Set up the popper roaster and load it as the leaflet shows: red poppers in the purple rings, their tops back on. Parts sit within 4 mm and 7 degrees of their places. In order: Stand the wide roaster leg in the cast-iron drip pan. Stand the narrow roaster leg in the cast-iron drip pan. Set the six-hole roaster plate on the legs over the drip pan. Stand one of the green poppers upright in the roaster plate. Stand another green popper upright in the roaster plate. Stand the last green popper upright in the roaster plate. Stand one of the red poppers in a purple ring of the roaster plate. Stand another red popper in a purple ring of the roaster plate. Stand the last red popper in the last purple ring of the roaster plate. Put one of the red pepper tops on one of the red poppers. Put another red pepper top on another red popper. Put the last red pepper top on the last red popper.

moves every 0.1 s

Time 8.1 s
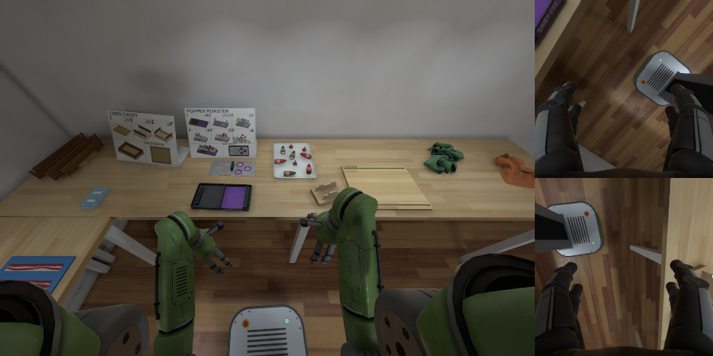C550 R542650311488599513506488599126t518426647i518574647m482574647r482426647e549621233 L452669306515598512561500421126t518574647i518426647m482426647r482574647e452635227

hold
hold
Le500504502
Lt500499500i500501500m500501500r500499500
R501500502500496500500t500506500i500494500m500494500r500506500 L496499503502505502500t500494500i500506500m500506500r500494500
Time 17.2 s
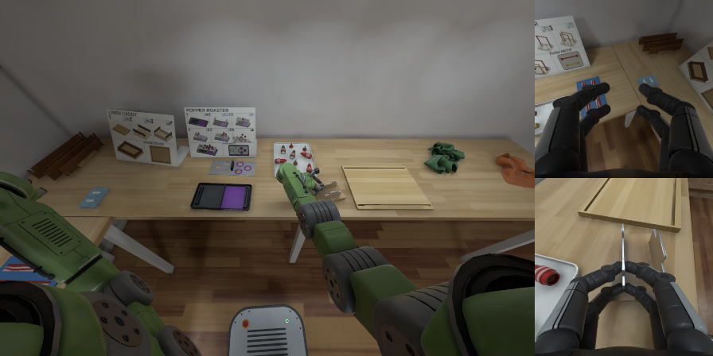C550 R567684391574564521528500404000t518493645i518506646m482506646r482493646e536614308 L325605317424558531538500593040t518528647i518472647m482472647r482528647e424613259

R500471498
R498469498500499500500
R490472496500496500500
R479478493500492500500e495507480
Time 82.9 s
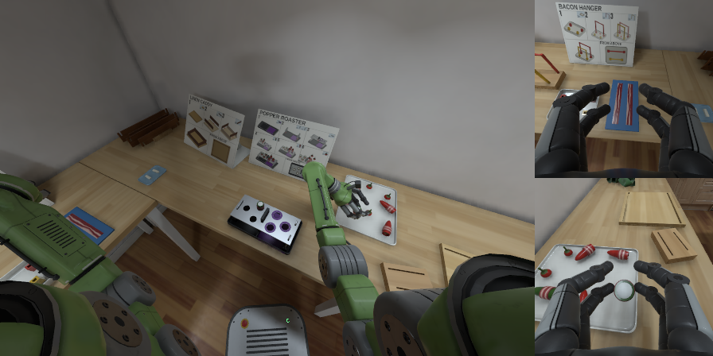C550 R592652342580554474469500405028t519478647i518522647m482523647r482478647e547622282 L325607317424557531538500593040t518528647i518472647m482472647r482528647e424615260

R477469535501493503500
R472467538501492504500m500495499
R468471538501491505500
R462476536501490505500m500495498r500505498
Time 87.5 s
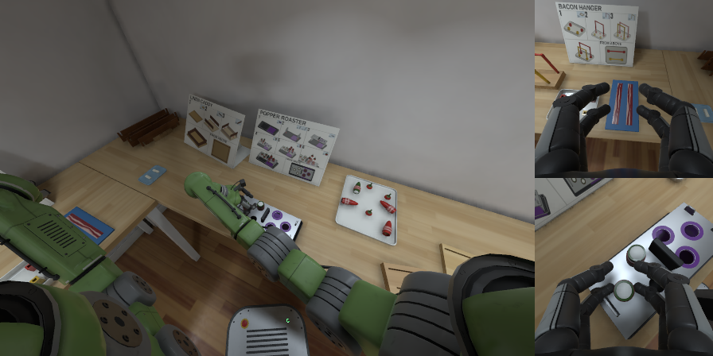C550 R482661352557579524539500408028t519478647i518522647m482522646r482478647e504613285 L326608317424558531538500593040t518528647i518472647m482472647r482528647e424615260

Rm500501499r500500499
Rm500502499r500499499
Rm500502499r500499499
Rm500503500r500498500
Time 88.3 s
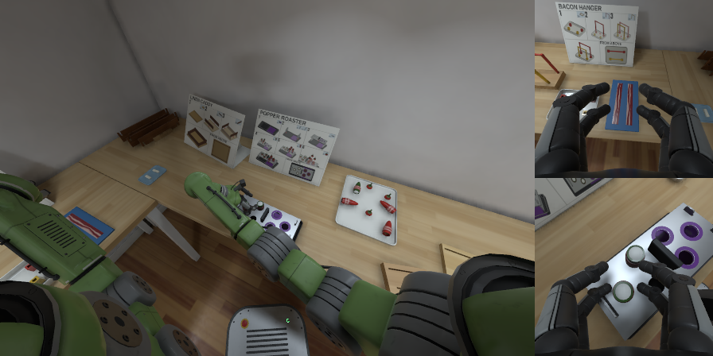C550 R482661352557579524539500408041t519471647i518529647m482528646r482472647e504613285 L326608317424558531538500593040t518528647i518472647m482472647r482528647e424615260

R502479499
R507473500
R514474502500499500500
R530484506500496499500
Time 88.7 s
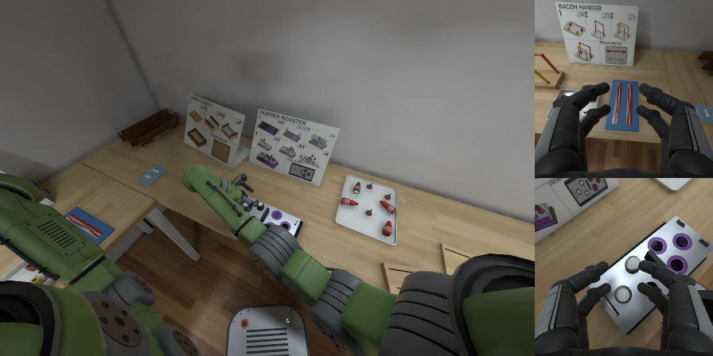C550 R484652353556579525540501408041t519471647i518529647m482528646r482472647e506609285 L326608317424558531538500593040t518528647i518472647m482472647r482528647e424615260

R545495510500493499500
R556503512500492499500
R560504513500492499500
R561504513500492499500
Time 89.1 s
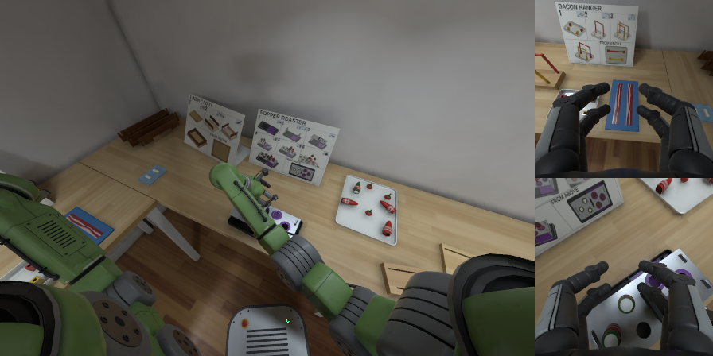C550 R501651357554579530548501412041t519471647i518529647m482528646r482472647e520617280 L326608317424558531538500593040t518528647i518472647m482472647r482528647e424615260

R560505513500492499500
R560505513501492499500
R560504514501491499500
R560504514501491499500
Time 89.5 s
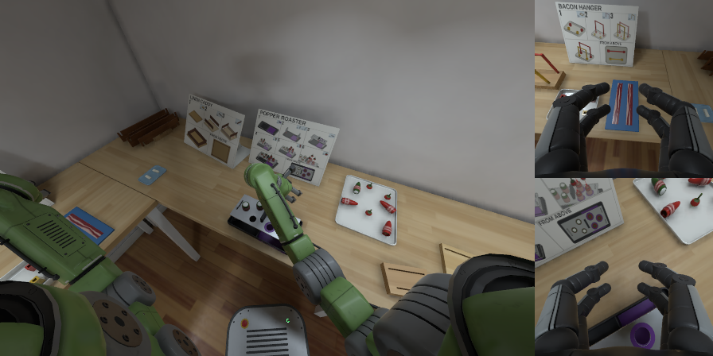C550 R526653363551578536558500419041t519471647i518529647m482528646r482472647e533625275 L325608317424558531538500593040t518528647i518472647m482472647r482528647e424615260

R561505514501492499500
R561505513501492499500
R560504513501491500500
R560504513501491500500
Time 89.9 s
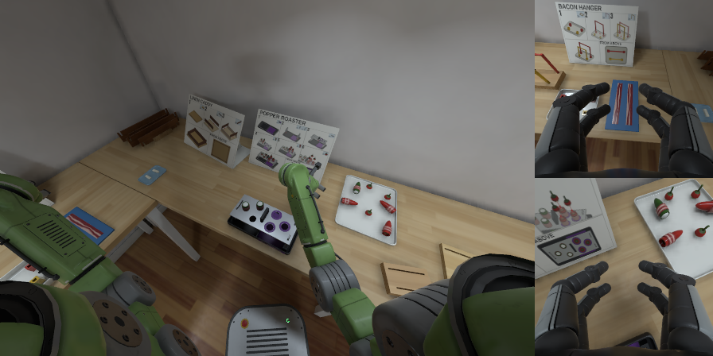C550 R553655370545578544569500428041t519471647i518529647m482528646r482472647e543629271 L325608317424558531538500593040t518528647i518472647m482472647r482528647e424615260

R560505514501492499500
R561504514501492499500
R560504514501491499500
R561504514501491499500
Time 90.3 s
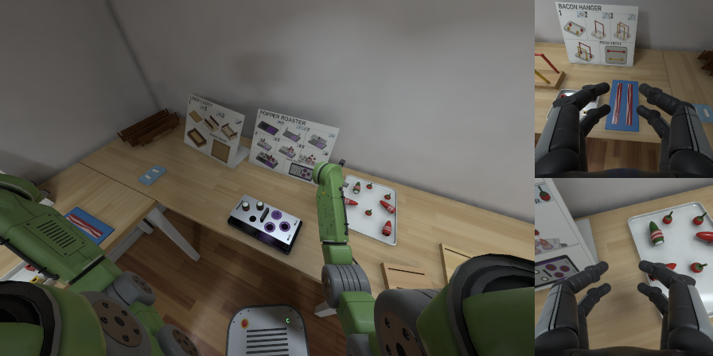C550 R577657376540577549577500436041t519471647i518529647m482528646r482472647e550631271 L325608317424558531538500593040t518528647i518472647m482472647r482528647e424615260

R561505514501491499500
R561505514501491500500
R559505513500491500500
R553507512500493500500
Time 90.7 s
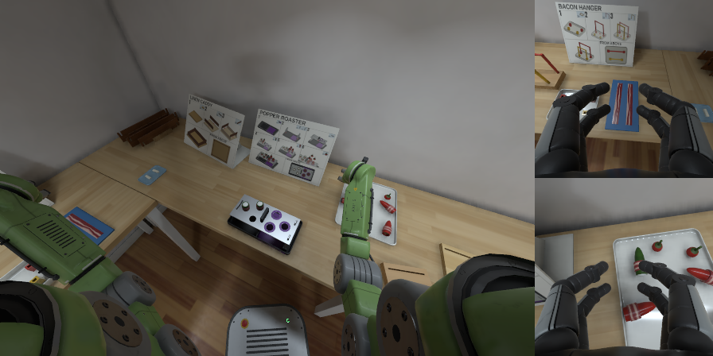C550 R602660382534577554585500447041t519471647i518529647m482528646r482472647e559629277 L325607317424558531538500593040t518528647i518472647m482472647r482528647e424615260

R543511510501494500500
R527515506501496500500
R513517502
R504512500
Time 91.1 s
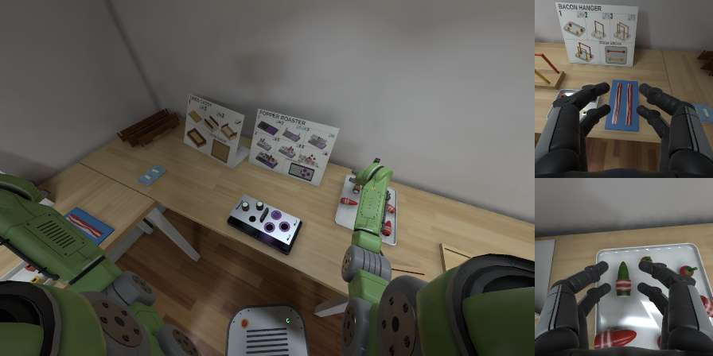C550 R614665385531577556588500452041t519471647i518529647m482528646r482472647e564629280 L325607317424557531538500593040t518528647i518472647m482472647r482528647e423615260

R501506499
hold
R499500499
hold
